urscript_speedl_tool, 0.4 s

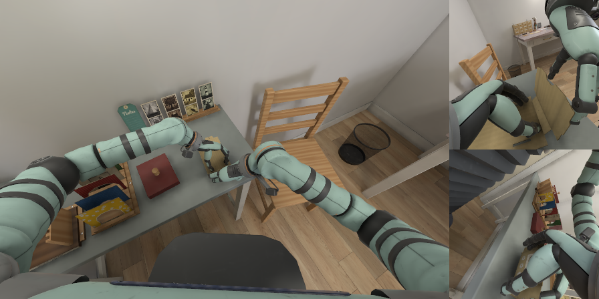R 6 541 249, -7 93 36, -98 -1 -18, 76, tips 13 -5 104, 18 84 106, 3 84 105. L -22 563 305, 24 87 -44, -85 -3 -53, 43, tips 12 -12 105, 18 -66 106, 3 -69 105. Base. Head 2 52. Camera 582, 0 84 55, 100 0 0

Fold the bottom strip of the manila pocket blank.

speedl(in_tool([-0.008, -0.001, 0.014, 0.01, 0.04, 0.00]), a=5) # right
rq_move(16) # right
set_thumb([0.000, 0.000, 0.000]) # right
set_index([0.000, 0.000, 0.000]) # right
set_middle([0.000, 0.000, 0.000]) # right
speedl(in_tool([-0.059, -0.044, -0.078, 0.03, -0.39, 0.41]), a=5) # left
rq_move(133) # left
set_thumb([0.003, -0.002, 0.000]) # left
set_index([0.000, 0.000, 0.000]) # left
set_middle([0.003, 0.000, -0.001]) # left
set_base([0.000, 0.000, 0.000])
set_head([0.00, 0.00])
